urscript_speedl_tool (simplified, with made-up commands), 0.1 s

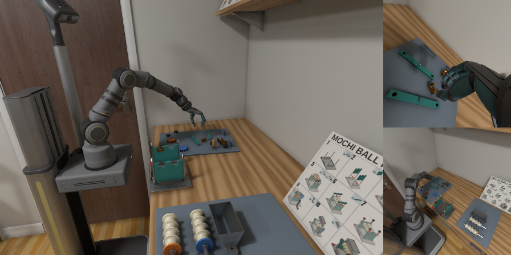R 14 458 1209, 4 100 -1, 100 -4 -4, 27, tips 13 20 105, 20 59 105, 5 59 105. Base. Camera 1391, -2 37 93, 100 5 0

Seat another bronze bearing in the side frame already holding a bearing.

speedl(in_tool([-0.012, 0.073, 0.142, -0.03, 0.02, 0.85]), a=5)
rq_move(171)
set_thumb([0.000, 0.000, 0.000])
set_index([0.000, 0.000, 0.000])
set_middle([0.000, 0.000, 0.000])
set_base([0.000, 0.000, 0.00])
